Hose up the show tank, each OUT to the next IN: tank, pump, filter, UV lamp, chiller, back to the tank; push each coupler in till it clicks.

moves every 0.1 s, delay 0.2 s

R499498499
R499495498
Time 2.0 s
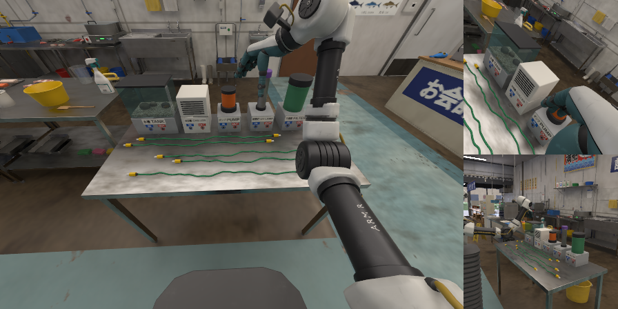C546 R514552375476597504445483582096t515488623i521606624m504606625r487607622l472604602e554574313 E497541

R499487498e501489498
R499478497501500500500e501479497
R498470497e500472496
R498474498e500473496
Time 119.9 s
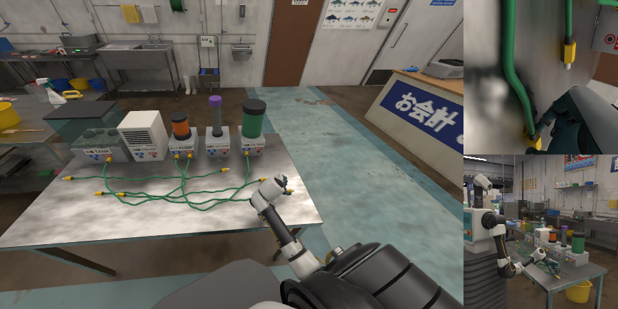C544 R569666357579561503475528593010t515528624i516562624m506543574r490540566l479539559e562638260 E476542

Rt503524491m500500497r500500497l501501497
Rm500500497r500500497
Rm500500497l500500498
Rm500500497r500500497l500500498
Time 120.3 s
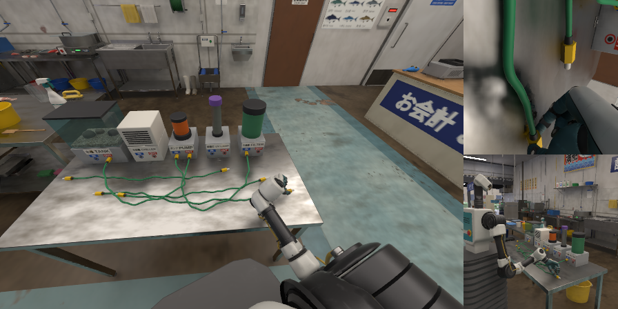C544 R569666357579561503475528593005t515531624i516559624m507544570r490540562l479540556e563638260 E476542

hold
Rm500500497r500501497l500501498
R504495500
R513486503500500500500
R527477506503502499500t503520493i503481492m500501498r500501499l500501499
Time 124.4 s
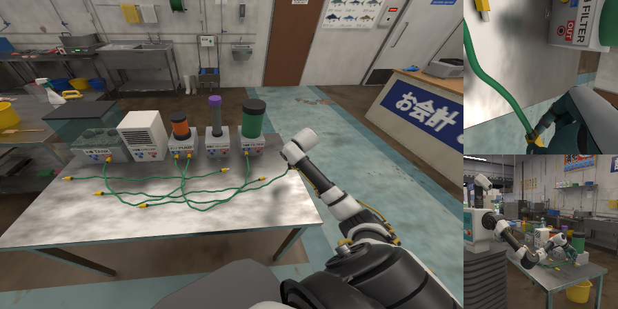C544 R583638385567572518441537572006t515531624i516560625m507545562r490543556l478542551e592612289 E476542

R476498505499482506500t501517494i502483493
R478499504500483506500t502519493i504481492
R478500504501482507500t503522492i504479491
R478501504502482507500t503525491i504477489
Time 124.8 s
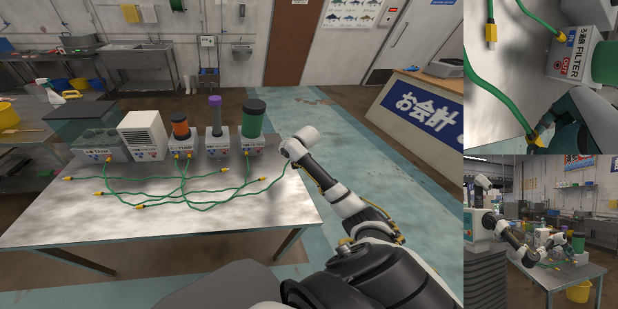C544 R574638388554577532422532554006t515531624i516559625m507545562r490543556l478542551e593610289 E476542

R478501505502482506500t503525490i502475488
R478502505503483506500
R478503505504483507500t504526490i503476489
R479504506505483507500
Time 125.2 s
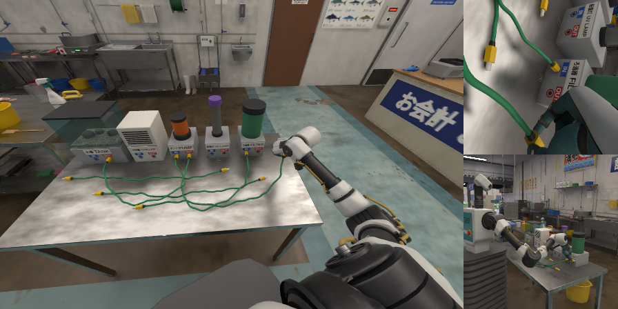C544 R565639390540580544410525536005t514532624i518559625m507545562r490543556l478542551e594608289 E476542

R478505507507483507500
R477506508508483507500
R477508508508484507500t506526490
R478509510508485507500
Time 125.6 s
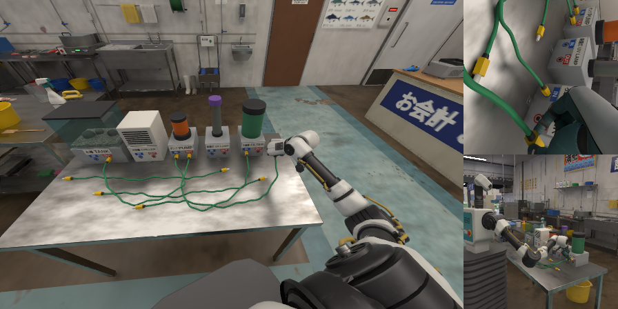C544 R555642394517578560401513512005t514532624i517559625m507545562r490543556l478542551e593609290 E476542

R478512512509485507500
R481512516509487507500
R486512517506491505500
R491508514504494503500
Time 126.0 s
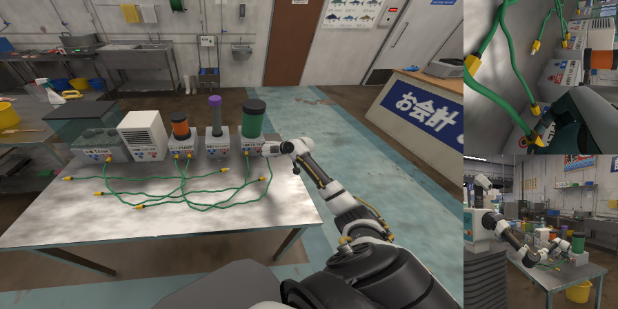C544 R546646399499572569400504494005t515532624i517559625m507545562r490543556l478542551e589612291 E476542

R495503507
hold
hold
hold
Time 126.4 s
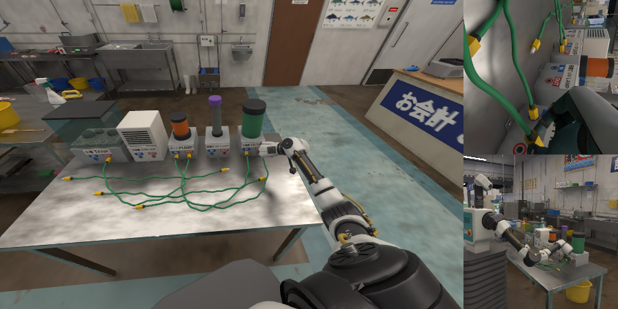C544 R543650404491568572401500487005t515532624i516559625m507545562r490543556l478542551e582614296 E476542

hold
R498505499498501500500
R497511500495502500500
R497515501493503500500t506526490
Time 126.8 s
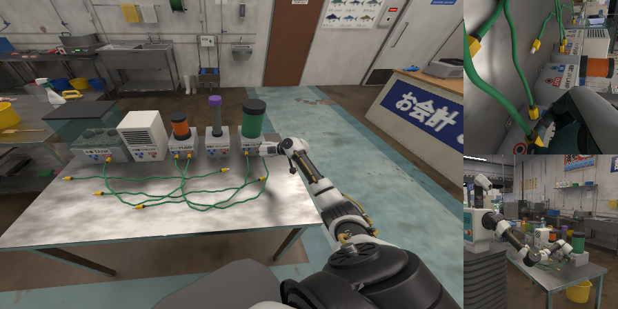C544 R543650404491569572401500487005t515532624i516559625m507545562r490543556l478542551e582614296 E476542

R497514503492504499500
R497511504493504499500
R497505506494504499500
R498501504
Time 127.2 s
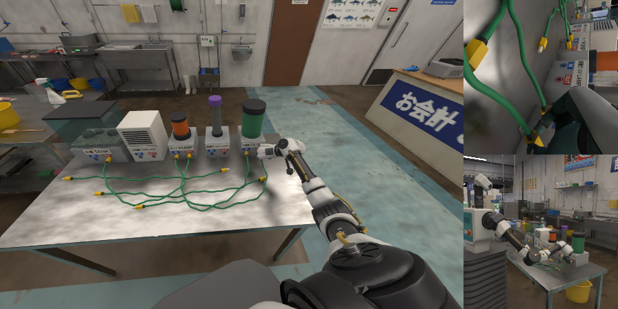C544 R542657405494575565400500492005t515531624i517558625m507545562r490543556l478542551e576616298 E476542

R498499500498501500500t500516494i502488495
R500498498t500517493i502486494
Rt498498502i498505503m499499512r500498510l501497509
Rt498499502i497504503
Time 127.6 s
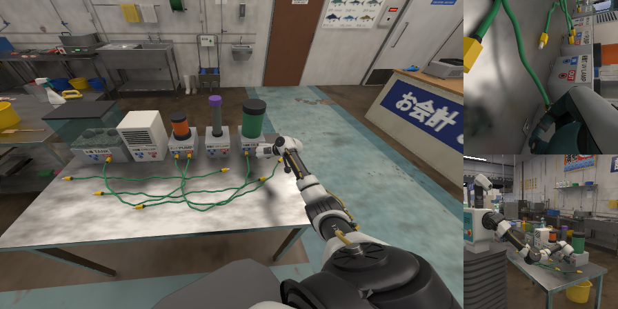C544 R542658406496579562400500494000t517541622i519550622m507545562r490543556l478542551e572616301 E476542

Rt499500502i498502502
Rt500503501i500498501m500500503r500500503
Rt500502499i500496499
Rt501514495i502486494m500500498r500500498l500500498
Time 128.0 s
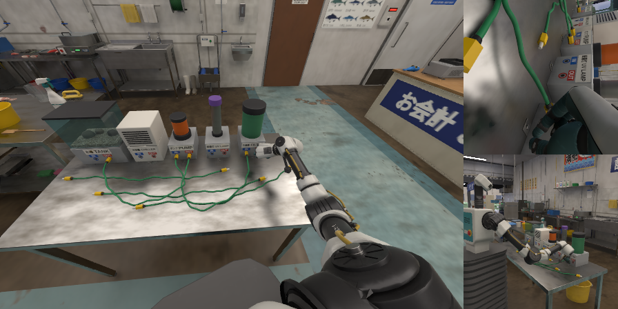C544 R542658407496579562400500494000t515540624i517554626m506544574r490541565l479539560e572616301 E476542

Ri502486494
R500498498t501503498i501498498m500500499r500500499l500500499
Rt500487500i499513500m500500501r500500501l500500501
R500497497t500479501i498521501m500500502r500500502
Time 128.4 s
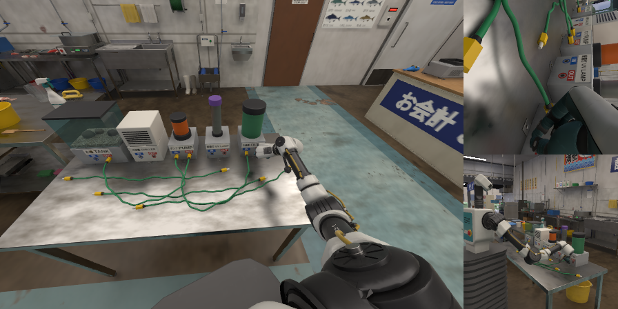C544 R542658407496579562400500494000t515542624i517551625m506544572r490541564l479539558e572616301 E476542

R500493495500501500500t500481501i498519501
R502483491500502499500
R506475487501506498500
R512473484502512496500t500499500
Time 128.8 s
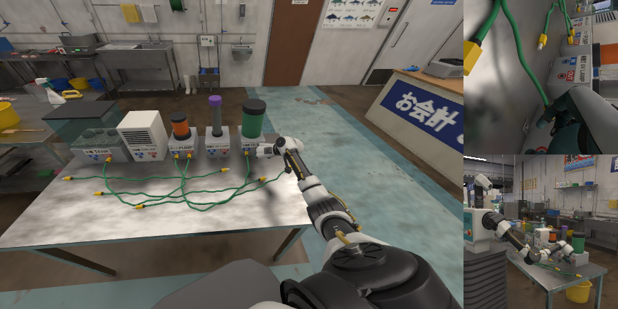C544 R542657405497579562400500495020t515523625i515571626m506544574r490541566l478539559e573616300 E476542

R517477483502517494500
R522481484502519493500
R527487486503519493500
R530493488503519494500
